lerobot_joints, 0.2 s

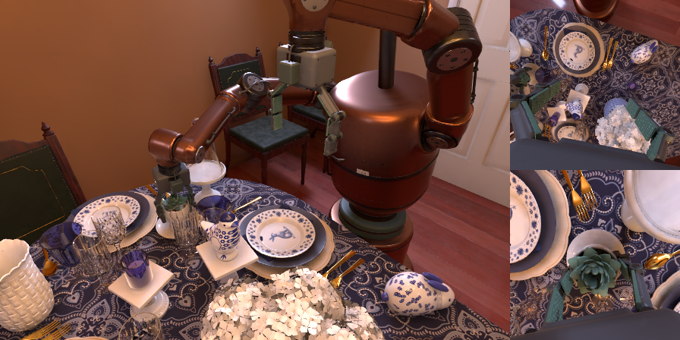R joints 117 31 -113 44 120 -85 -53, 834 -210 66, -2 -17 -99, -99 13 0, 81. L joints 155 42 -123 54 146 -104 31, 686 174 417, 0 0 -100, 0 100 0, 138. Torso joints 191. Camera 1120 580 723, -51 -67 -54, -78 63 -3
{"right_j1.pos": 117.3, "right_j2.pos": 31.2, "right_j3.pos": -112.6, "right_j4.pos": 43.5, "right_j5.pos": 120.3, "right_j6.pos": -85.2, "right_j7.pos": -52.8, "right_grip.pos": 58, "left_j1.pos": 154.5, "left_j2.pos": 42.5, "left_j3.pos": -122.9, "left_j4.pos": 53.6, "left_j5.pos": 146.1, "left_j6.pos": -104.0, "left_j7.pos": 31.5, "left_grip.pos": 100, "t1.pos": 190.9}

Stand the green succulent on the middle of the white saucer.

{"right_j1.pos": 116.2, "right_j2.pos": 31.5, "right_j3.pos": -112.5, "right_j4.pos": 44.9, "right_j5.pos": 119.7, "right_j6.pos": -83.5, "right_j7.pos": -51.9, "right_grip.pos": 52, "left_j1.pos": 154.6, "left_j2.pos": 42.5, "left_j3.pos": -122.9, "left_j4.pos": 53.7, "left_j5.pos": 146.1, "left_j6.pos": -103.9, "left_j7.pos": 31.5, "left_grip.pos": 100, "t1.pos": 191.0}
